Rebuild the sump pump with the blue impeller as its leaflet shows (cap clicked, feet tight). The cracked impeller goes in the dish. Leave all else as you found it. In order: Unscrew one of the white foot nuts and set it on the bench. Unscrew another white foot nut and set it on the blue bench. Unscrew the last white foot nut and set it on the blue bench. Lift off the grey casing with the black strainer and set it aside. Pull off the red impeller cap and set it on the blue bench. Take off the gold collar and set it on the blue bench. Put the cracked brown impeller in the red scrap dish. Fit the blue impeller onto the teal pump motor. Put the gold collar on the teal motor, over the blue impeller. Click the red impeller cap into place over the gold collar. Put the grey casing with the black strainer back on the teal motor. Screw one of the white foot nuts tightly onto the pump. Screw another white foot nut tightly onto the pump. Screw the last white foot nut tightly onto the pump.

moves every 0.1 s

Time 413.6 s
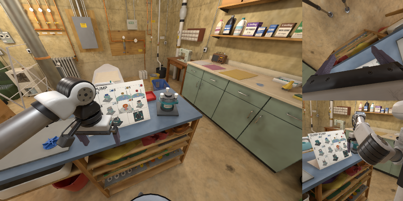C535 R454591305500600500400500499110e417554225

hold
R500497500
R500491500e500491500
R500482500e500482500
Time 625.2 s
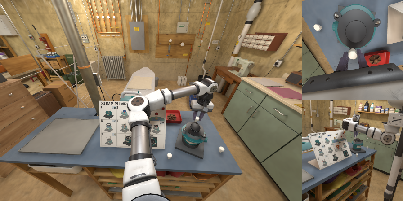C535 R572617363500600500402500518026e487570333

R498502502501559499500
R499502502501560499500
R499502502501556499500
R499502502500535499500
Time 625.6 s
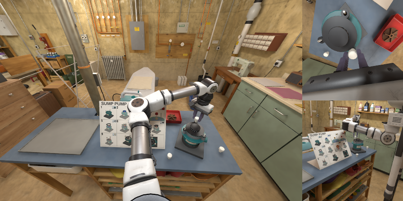C535 R572617363500600500445500584026e488571334

R499502502500513500500
hold
hold
R499502502500500500510
R499501502500496500508e499503500
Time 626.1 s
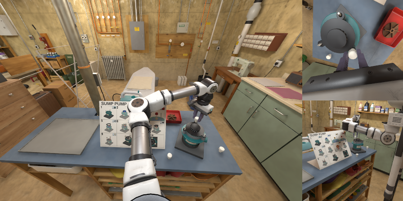C535 R572617363500600500450500586026e488572334

R499501502500475500500e499502500
R499501502500452500500
R500500500500442500500
R500500499499440500500
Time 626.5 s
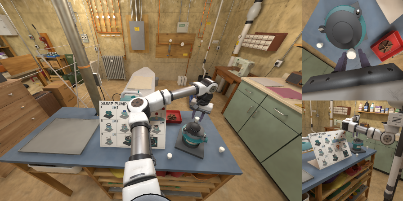C535 R572617363500600500411500546034e487571333

R500500499499440500500
R500500500500440500500
R500499500500441501500e501498500
R500500500499441500500
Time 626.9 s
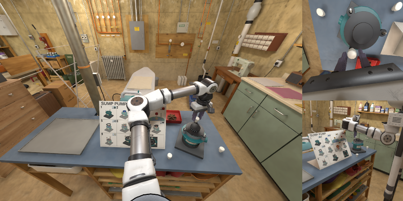C535 R572617363500600500408500461034e487569333

R501500500499440500500
R500500500500440500500
R500500500500440500500
R500500500499441500500
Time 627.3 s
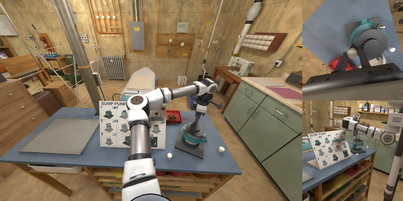C535 R572617363500600500471500404034e487567333

R500500500499441500500
R500500500500440501500
R500499500500440501500
R500499500500440500500
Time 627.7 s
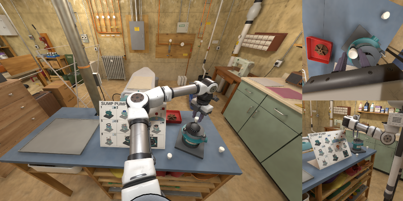C535 R572617363500600500555500416034e487564332

R500500500499440500500e500495499
R500500500499440500500
R501500500500441500500
R500500500500441501500
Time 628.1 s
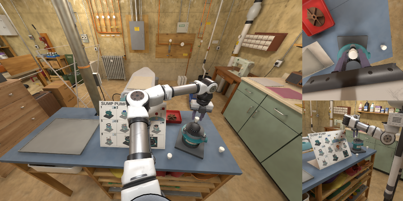C535 R572617363500600500599500488034e487561331

R500500500500440500500
R500500500500440500500
R500500500499440500500
R500499500499441500484e502492498
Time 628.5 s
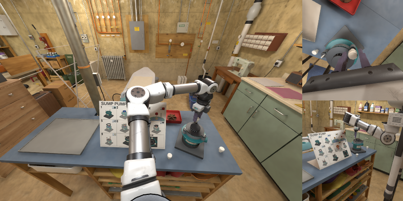C535 R572617363500600500572500569034e487556330

R501499500499441500500
R501500500500444501500
R500500500500464501500
R500500500500491500500
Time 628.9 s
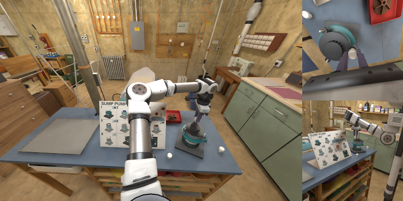C535 R572617363500600500508500600027e488552329

R500501500500522499500
R500501500500546499500
R500501500501558499500
R500501500501561499500
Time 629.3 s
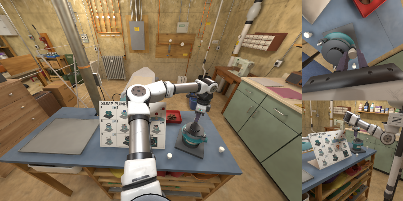C535 R572617363500600500557500582026e488555330

R500501500501560499500
R500501500501560499500
R500501500501560499500
R500501500501560499500
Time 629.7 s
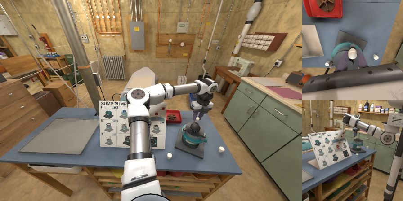C535 R572617363499600500600501508026e487559331

R499501500500560499500
R499501500500560499500
R499502500500560499500
R499502500500560499500
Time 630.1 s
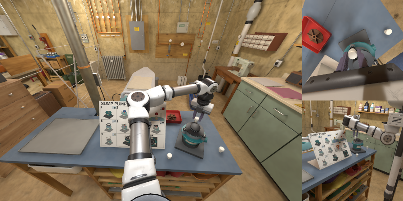C535 R572617363499600500570501428026e487563332

R499502500500559499500
R499502500500559499500
R498502501500560499500
R498502501500560499500
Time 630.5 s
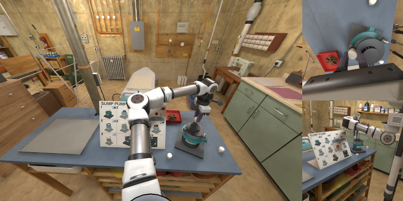C535 R572617363500600500490500401026e487566333

R498502501500560500500
R498502501500559500500
R498502501500559500500
R498502501501560500500
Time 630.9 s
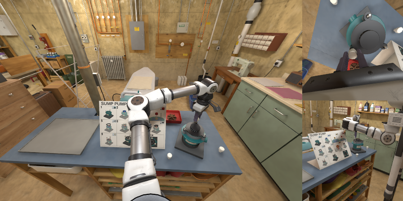C535 R572617363500600500417500444026e487569333

R498502501501560499500
R498502501501559499500
R498502501501559499500
R499502501501560500500
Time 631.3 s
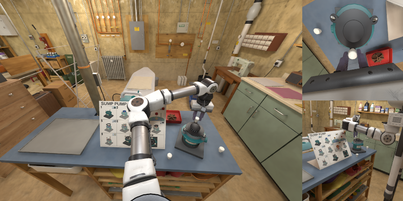C535 R572617363500600500404500528026e487571333

R499502501501560500500
R499503501500556499500
R499503501500535500500
R499502501500513500500
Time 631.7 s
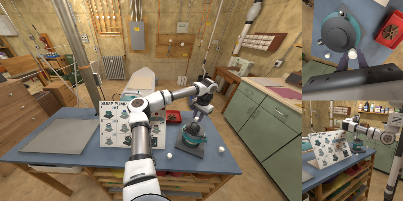C535 R572617363500600500447500585026e488572334

hold
hold
R499502501500500500510
R499501501500496500508
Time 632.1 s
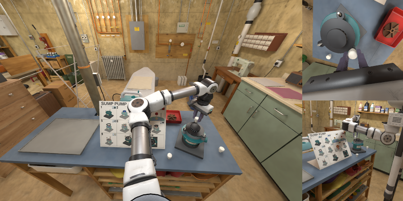C535 R572617363500600500449500586026e488572334

R499501501500475500500e498504500
R499501501500453500500
R499501501500442500500
R500500500500439500500
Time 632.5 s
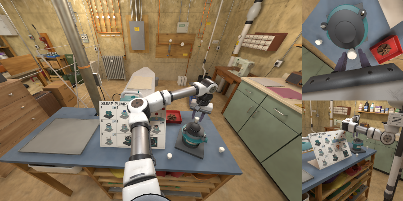C535 R572618363500600500407500536034e487572333

R500500500499440500500
R500500500499440500500
R500500500499440500500
R500500500500440501500
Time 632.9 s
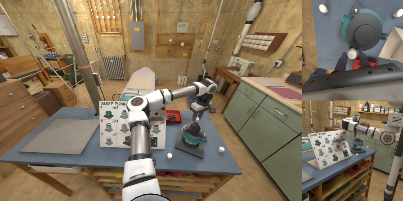C535 R572618363500600500413500451034e487570333

R500500500500441501500
R501500500500441500500
R500499500500440500500e498497499
R500499500499440500500
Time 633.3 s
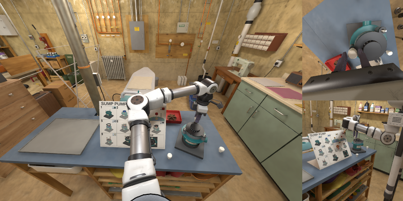C535 R572618363500600500481500402034e487567333

R500500500499440500500
R500500500500440500500
R500500500500441500500
R500500500500441500500
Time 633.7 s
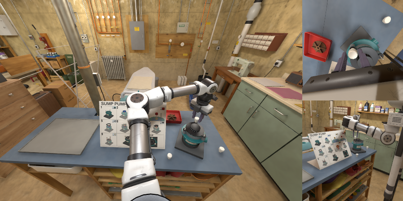C535 R572618363500600500563500422034e487564332

R500500500499440500500
R500500500499440500500
R500499500500440501500
R500500500500440501500e501493498
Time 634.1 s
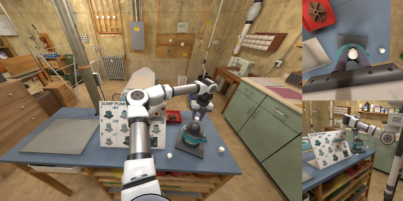C535 R572618363500600500600500499034e487560331

R501500500500441500500
R500500500499441500500
R500500500499440500500
R500500500500440500484
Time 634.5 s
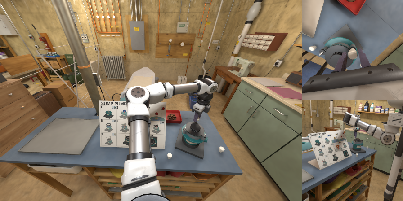C535 R572617363500600500565500576034e487556330

R500500500500441500500
R500499500499445500500
R501500500499464500500
R501500500500490500500
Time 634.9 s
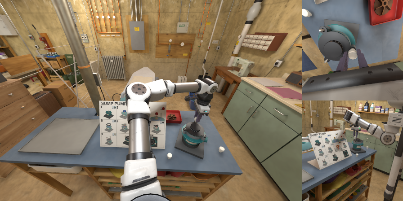C535 R572617363500600500507499600026e488552329

R501500500500522500500
R500500500500547500500
R500500500500558500500
R500500500500560500500
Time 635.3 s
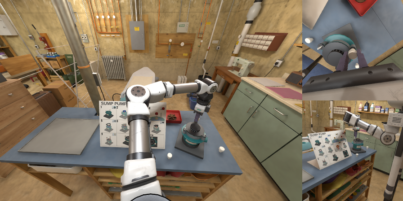C535 R572617363500600500566500575026e487555330

R500501500501560500500
R500501500501560500500
R500501500501560499500
R500501500501560499500
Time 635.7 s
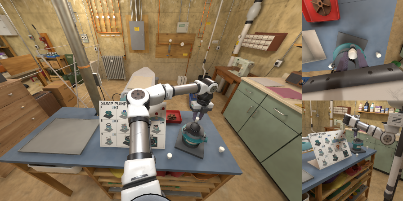C535 R572617363500600500600500497026e487559331

R499501500500560499500
R499501500500560499500
R499501500500559499500
R499501500500559499500
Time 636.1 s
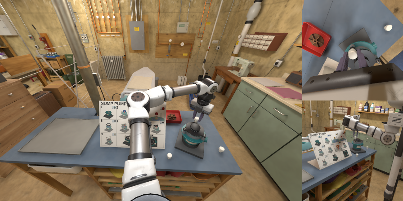C535 R572617363499600500562501421026e487563332

R499501500500560499500
R499501500500560499500
R498501500500560499500
R498501501500560499500
